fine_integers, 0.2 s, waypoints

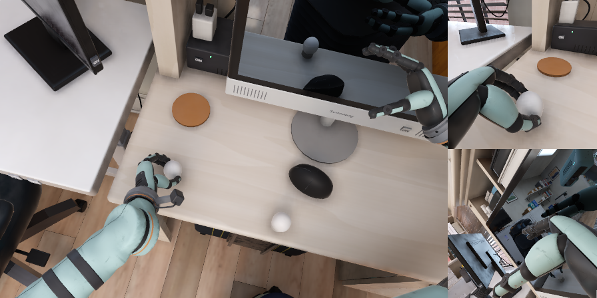R 468 -283 344, 54 84 5, 81 -54 24, 81, tips 13 -10 103, 18 89 104, 3 90 105. L 602 11 45, 5 -66 -75, -100 -8 1, 34, tips 13 -15 104, 18 -62 105, 3 -62 105. Camera 355 75 743, 30 -25 -92, -52 -85 6
46812,-28305,34355,-15124,-10772,-18151,8060,1259,-1032,10331,1784,8896,10429,337,8961,10529,60249,1071,4493,18841,-17364,6979,3411,1261,-1519,10427,1801,-6227,10522,346,-6153,10498

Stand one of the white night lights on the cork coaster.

46788,-28292,34372,-15120,-10787,-18159,8060,1258,-1031,10331,1784,8896,10429,337,8960,10529,61038,1214,6729,18977,-17320,7108,1899,1365,-2715,10228,1697,-5249,10337,349,-5759,10417
